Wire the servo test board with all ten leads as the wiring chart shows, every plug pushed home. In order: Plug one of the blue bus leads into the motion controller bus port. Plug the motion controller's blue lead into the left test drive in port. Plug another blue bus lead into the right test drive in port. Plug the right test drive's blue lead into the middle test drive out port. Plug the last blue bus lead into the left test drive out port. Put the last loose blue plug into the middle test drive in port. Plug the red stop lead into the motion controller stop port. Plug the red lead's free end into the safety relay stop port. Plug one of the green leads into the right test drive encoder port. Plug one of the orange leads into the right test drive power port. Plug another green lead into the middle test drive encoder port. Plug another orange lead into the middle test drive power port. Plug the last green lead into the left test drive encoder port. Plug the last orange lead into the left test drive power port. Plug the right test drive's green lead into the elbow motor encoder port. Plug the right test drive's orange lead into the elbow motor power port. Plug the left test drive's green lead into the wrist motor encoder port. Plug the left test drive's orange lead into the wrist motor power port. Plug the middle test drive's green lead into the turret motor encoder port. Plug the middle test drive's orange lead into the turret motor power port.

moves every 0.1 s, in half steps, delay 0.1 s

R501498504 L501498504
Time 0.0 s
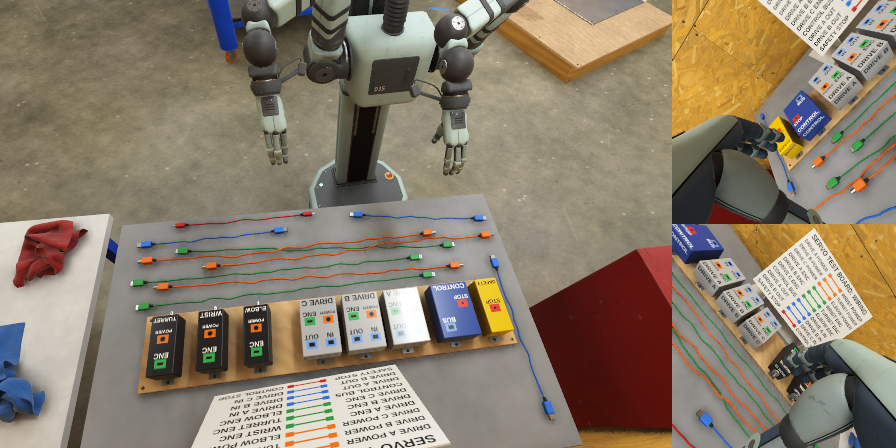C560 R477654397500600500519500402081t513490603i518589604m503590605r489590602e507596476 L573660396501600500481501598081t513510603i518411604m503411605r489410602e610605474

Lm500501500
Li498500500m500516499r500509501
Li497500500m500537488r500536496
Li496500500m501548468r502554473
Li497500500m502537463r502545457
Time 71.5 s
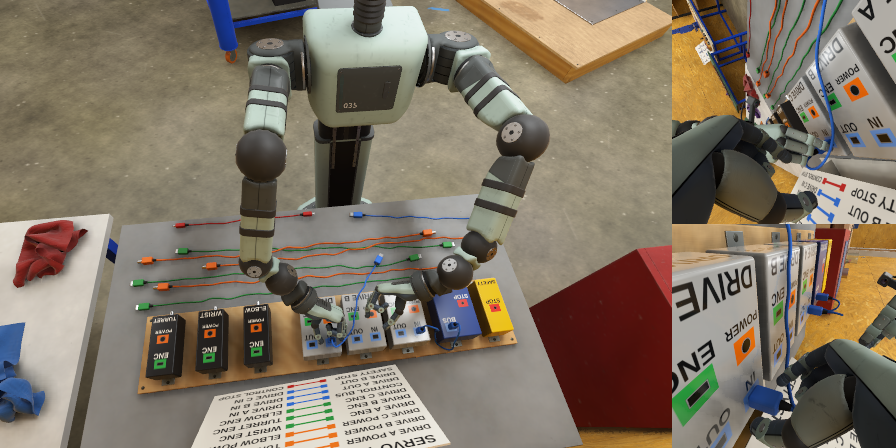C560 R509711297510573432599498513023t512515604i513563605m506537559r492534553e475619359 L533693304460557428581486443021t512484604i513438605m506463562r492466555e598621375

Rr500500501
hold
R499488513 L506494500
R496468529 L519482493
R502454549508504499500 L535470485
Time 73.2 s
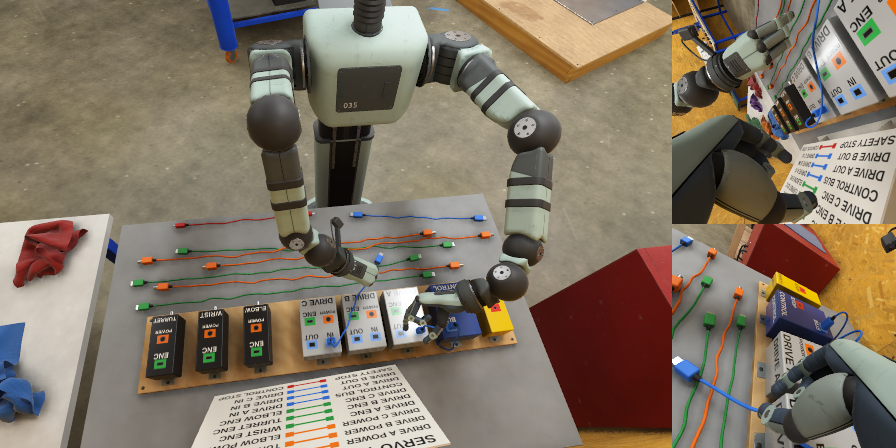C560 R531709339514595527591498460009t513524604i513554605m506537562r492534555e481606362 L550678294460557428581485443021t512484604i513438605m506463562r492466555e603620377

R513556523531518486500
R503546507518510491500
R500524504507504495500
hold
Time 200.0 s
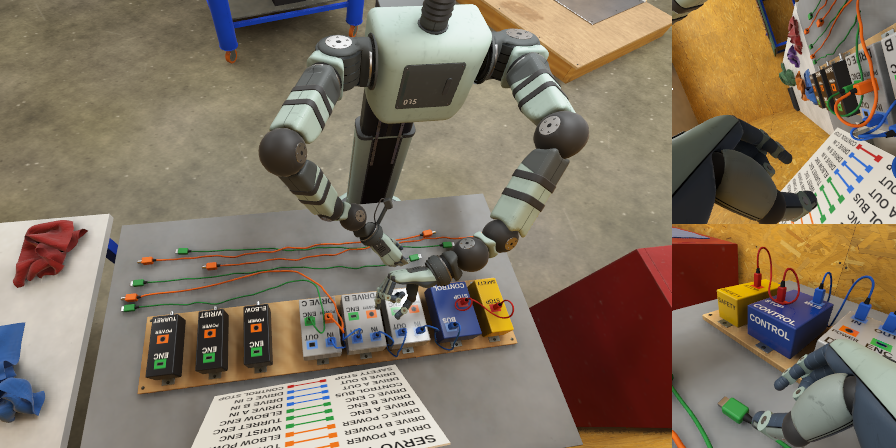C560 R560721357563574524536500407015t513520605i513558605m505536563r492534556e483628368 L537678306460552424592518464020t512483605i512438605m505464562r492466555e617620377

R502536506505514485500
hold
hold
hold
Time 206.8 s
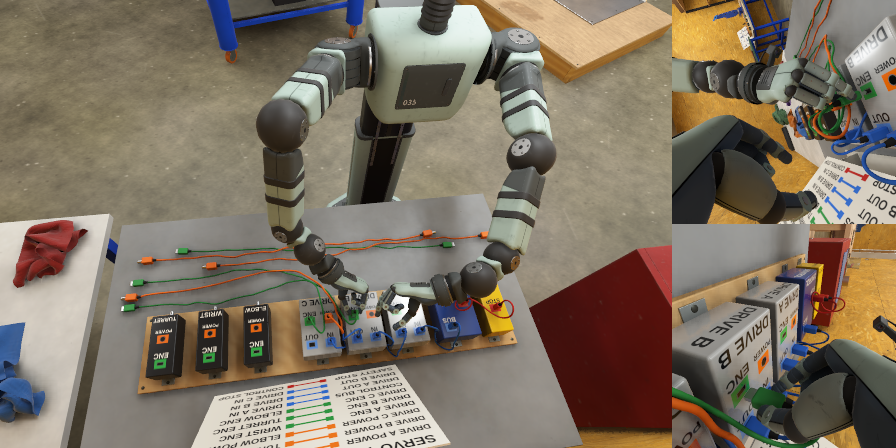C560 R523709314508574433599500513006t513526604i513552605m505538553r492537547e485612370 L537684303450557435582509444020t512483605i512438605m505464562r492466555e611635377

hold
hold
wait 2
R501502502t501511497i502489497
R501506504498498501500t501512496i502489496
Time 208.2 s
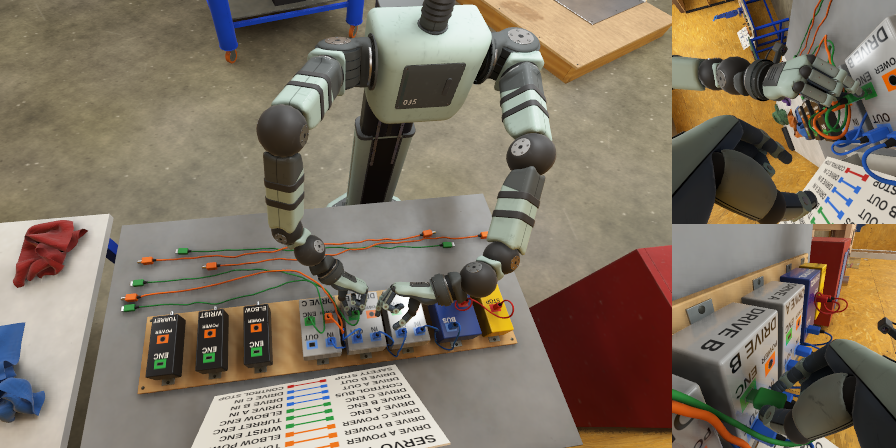C560 R523711314509573432599500513006t511527604i513552605m505538553r492537547e484615369 L537684303450557435582509444020t512483605i512438605m505464562r492466555e611636377

R495512504t507533482i508466480
R491516504t507533482
R488520502r500500499
Rm500500499
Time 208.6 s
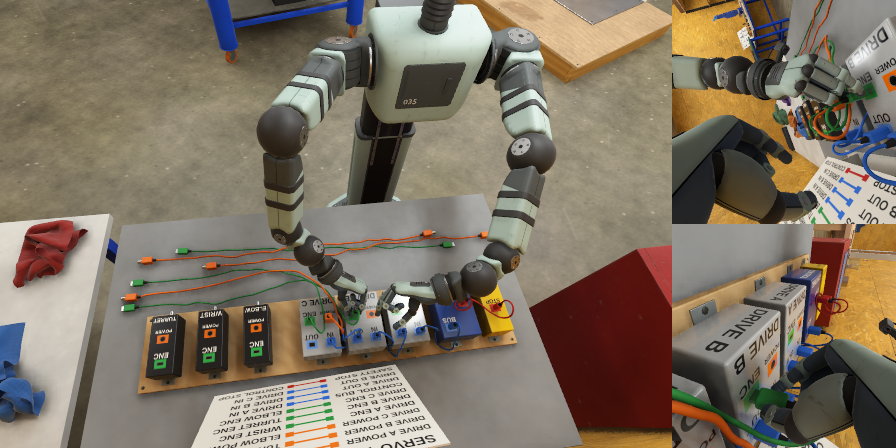C560 R523712314509572431599499513004t511528603i513552605m505538553r492536548e484616369 L537684303450557435582509444020t512483605i512438605m505464562r492466555e611636377

R490516502501502504500t508531483
hold
hold
R489516500
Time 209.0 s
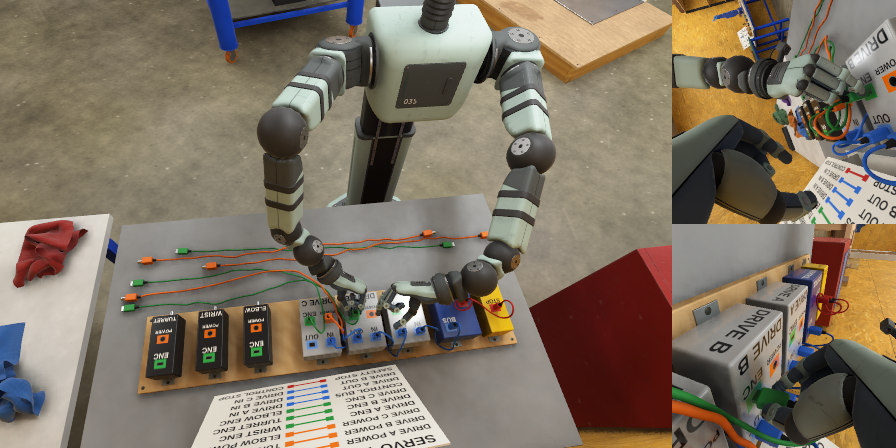C560 R523712314509572431599500513003t510529603i513553605m506538552r492536547e484617369 L538684303449557435582509444020t512483605i512438605m505464562r492466555e611636377

R487516499
R483522500
R478528500
R477532500t507531484i508464479
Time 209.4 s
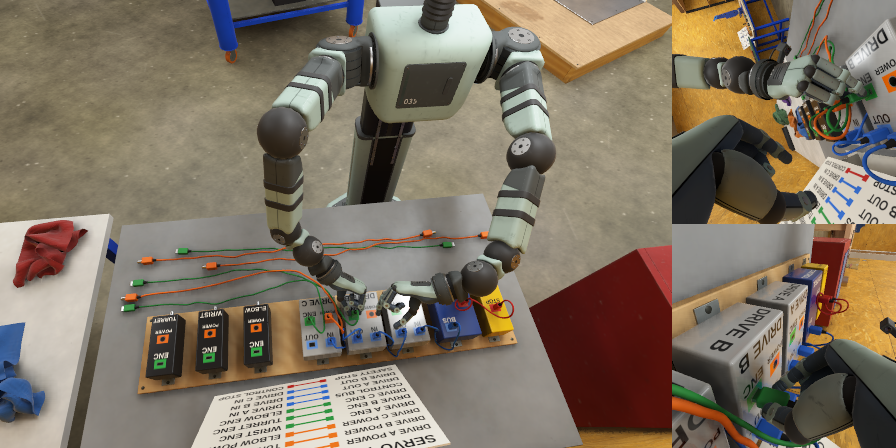C560 R522712314509572431599499513003t511530602i513553605m506538552r492536547e484617369 L538684303449557435582509444020t512483605i512438605m505464562r492466555e611636377

R477528500
R477528500
L498500501
hold
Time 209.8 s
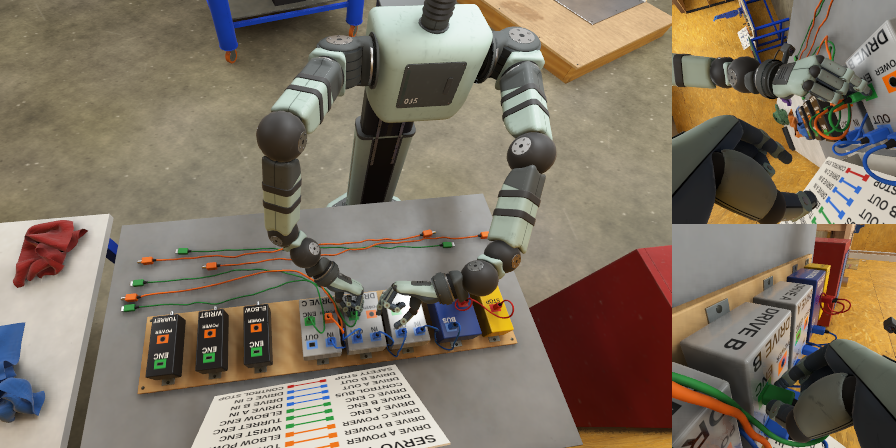C560 R521714314510571431599499513001t509534601i512558606m506538552r492536547e483620369 L538684303449557435582509444020t512483605i512438605m505464562r492466555e611636377

hold
R492514501t506519490i506466486
R501504502t502507497i502487497
R507498502t500499500i500501500
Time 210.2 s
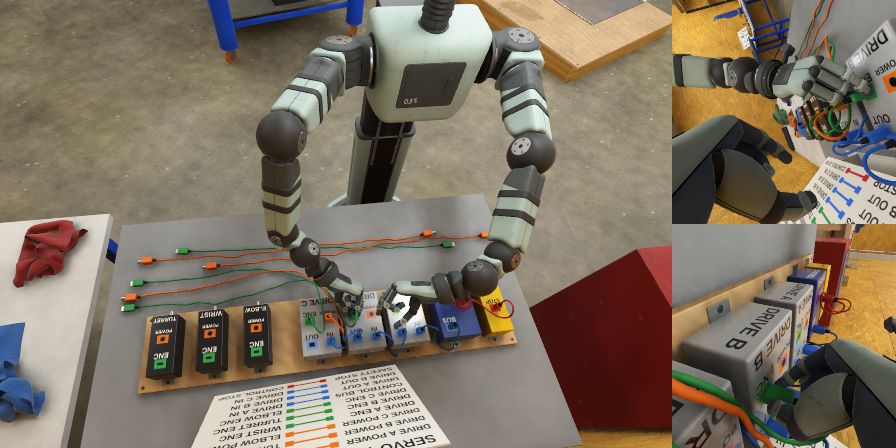C560 R521714314509572431599499513001t509534601i512558606m506538552r492536547e483619369 L538684303449557435582509444020t512483605i512438605m505464562r492466555e611636377

R510492503
R512488504i500502500
R512488504t500501499
R511490502t499500499i500503500
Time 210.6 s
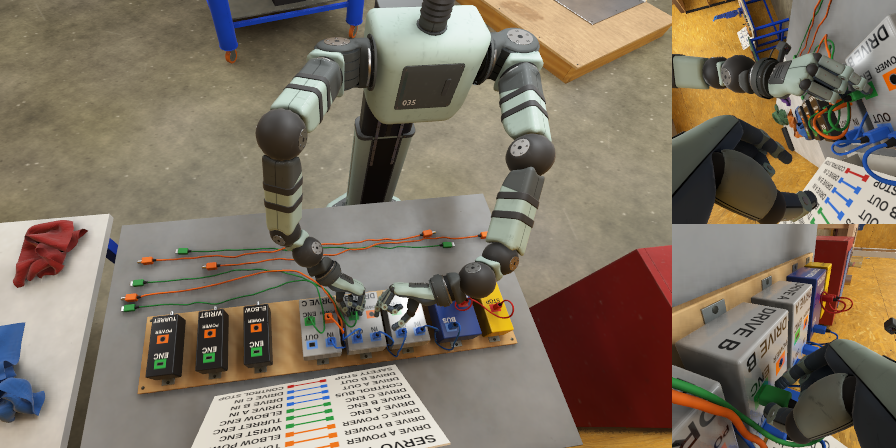C560 R522713314508573432599501512006t509530602i512560606m506538552r492536547e484616369 L537684302450557435582509444020t512483605i512438605m505464562r492466555e611635377

Rt500493500i500505500m500499503r500499502
Rt502489501m500500505r500499504
Rt503488501i501501499m500500505r500499504
Rt503491502i501498500m500500505r500499505
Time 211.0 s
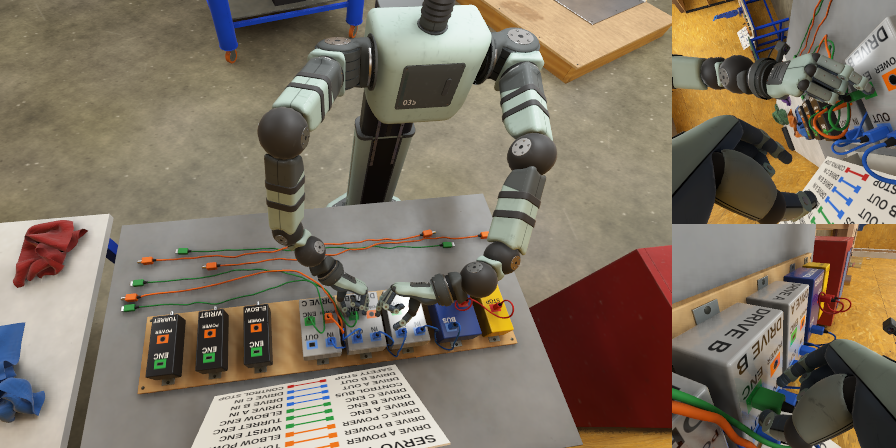C560 R523712314508573432599501512017t510521603i512565606m506537556r492535549e485616369 L537684303450557435582509444020t512483605i512438605m505464562r492466555e611635377

Rt502497501m500500505r500499505
Ri500499500
R501498504m500500503
R501488515
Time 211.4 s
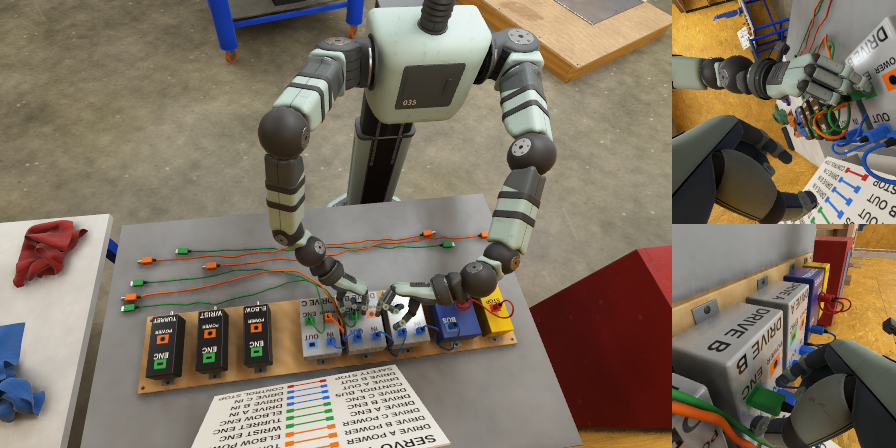C560 R523712314508573432599501512021t513516604i513562606m506537561r492534555e485616369 L537684303450557435582509444020t512483605i512438605m505464562r492466555e611635377

R499468530e485470512
R510454548506506498500
R534454562518516495500
R564466567531528492500
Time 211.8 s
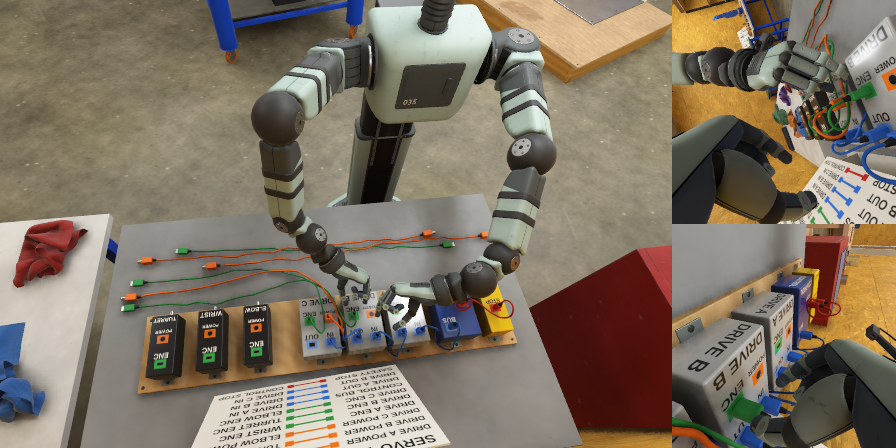C560 R524706321507575434600499509021t513516604i513562605m506537562r492534555e483609372 L537684303450557435582509444020t512483605i512438605m505464562r492466555e611635377

R590482562541538491500
R601492558547544488500t500503500i500497500
R605496556548546486500t500504500i500495499
R604498559549548483500t501516497i502483496m500500498r500500499
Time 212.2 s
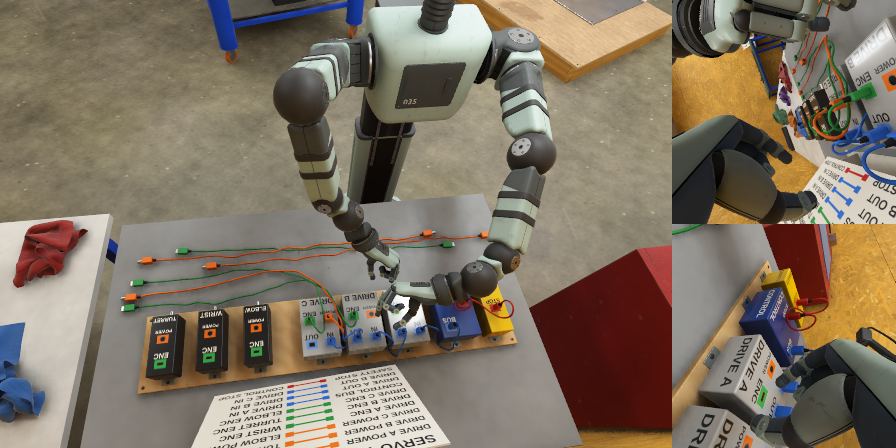C560 R543703334498591459598493479019t513517604i513561605m506537562r492534555e493598372 L537684303449557435582509444020t512483605i512438605m505464562r492466555e611635377

R605500562549548481500t500501500i500499500m499500500r500500501
R605504561546546480500t501508498i501492498m500500499r500500499
R605512562545544476500t500494502i499508502m500500501r500500501
R607516562541546472500i499505501
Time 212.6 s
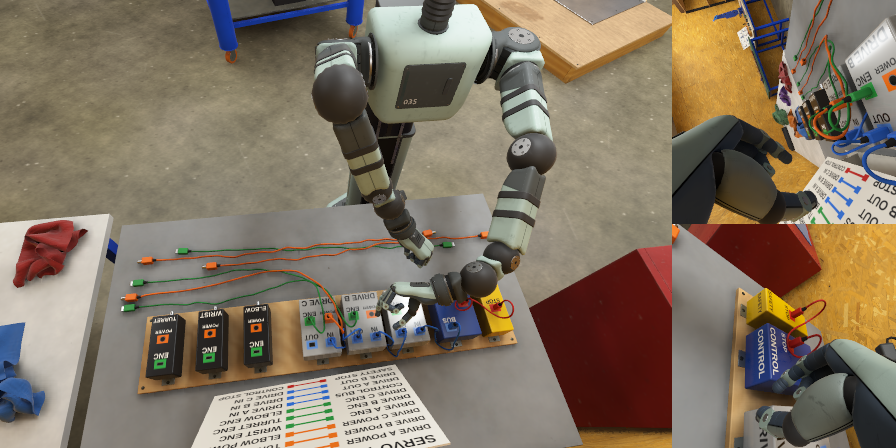C560 R566704348504600493583493445007t513525603i514553604m505537562r492534555e509595372 L537684303449557435582509444020t512483605i512438605m505464562r492466555e611635377

R603520563535544469500t499494501
R604524565532544466500
R602526564529542465500
R600530565527542464500e546588485
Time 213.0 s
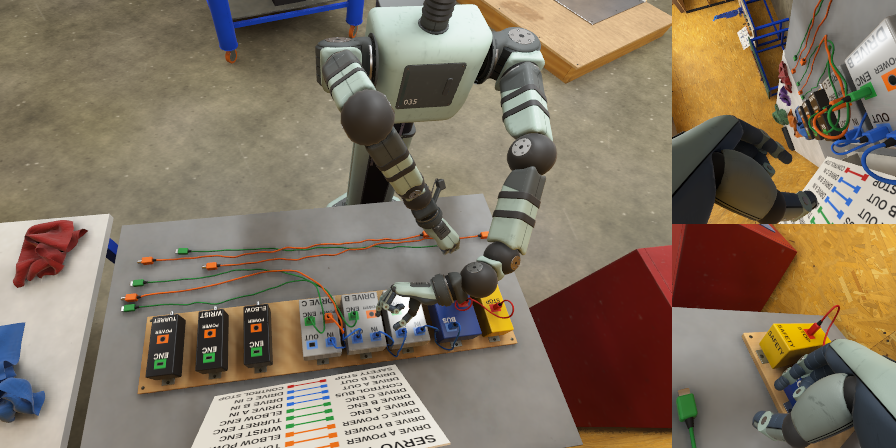C560 R589709361528595513560494420015t513520604i513559605m505537562r492534556e521604369 L537684303450557435582509444020t512483605i512438605m505464562r492466555e611635377

R600532565524542463500
R595536562524542461500
R587544559522542462500
R561552543517538466500
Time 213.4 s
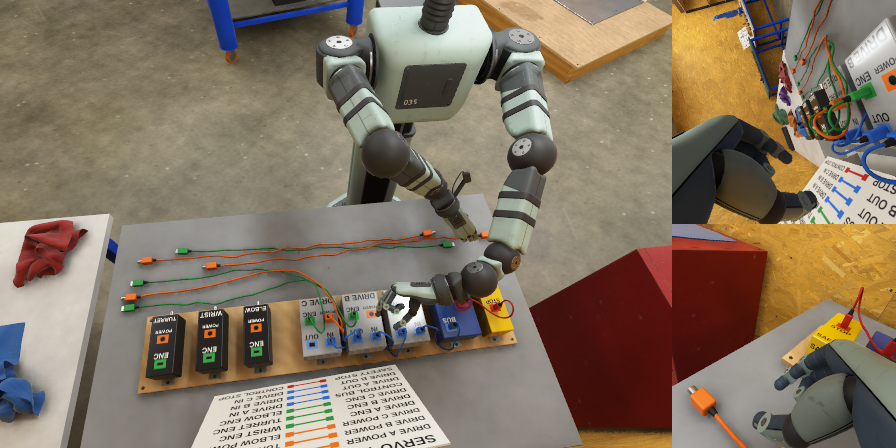C560 R611716374558580517531497405016t512519604i513559605m505537562r492534556e532625367 L537684303450557435582509444020t512483605i512438605m505464562r492466555e611635377

R531556525510532470500
R506544510505520479500
R497520503501508491500
R498504501
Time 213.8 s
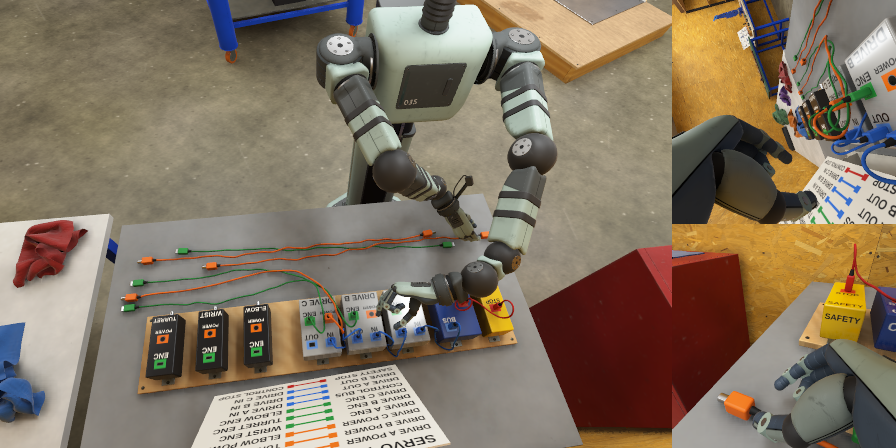C560 R617726378574567509512500401016t512519604i513559605m505537562r492534556e540644371 L538684303449557435582509444020t512483605i512438605m505464562r492466555e611635377

hold
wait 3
R496500501 L498498505
hold
hold
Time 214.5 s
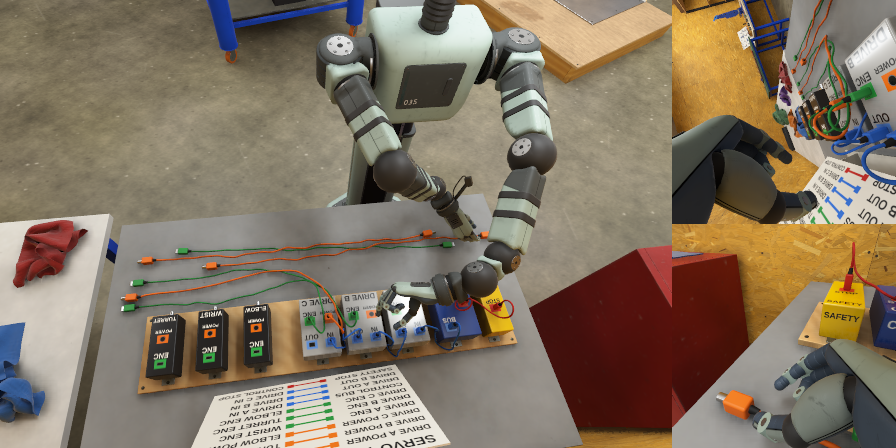C560 R617726378574567509512500401016t512519604i513559605m505537562r492534556e540644371 L537684303449557435582509444020t512483605i512438605m505464562r492466555e611635377

hold
R526508507e498530507
R547518512499502498500e504552516
R542526510e508554521
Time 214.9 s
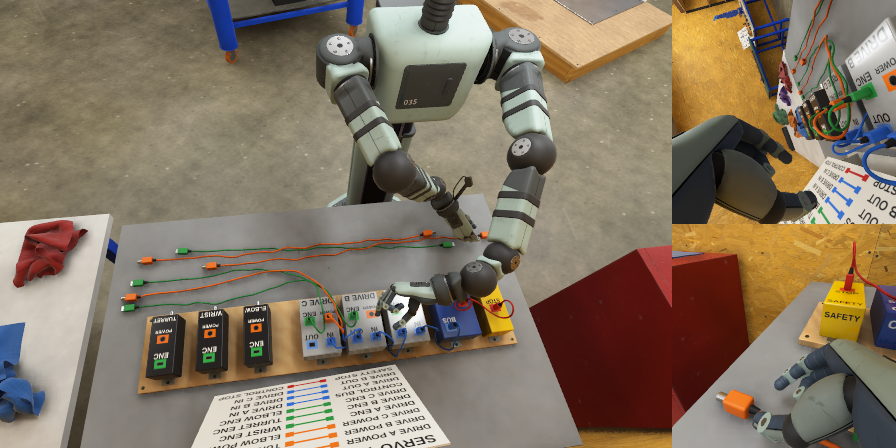C560 R619727379574567509512500401016t512519604i513559605m505537562r492534556e540646372 L537684303449557435582509444020t512483605i512438605m505464562r492466555e611635377

R528528506e505544518
R515518505e500526511 L500496504
hold
hold
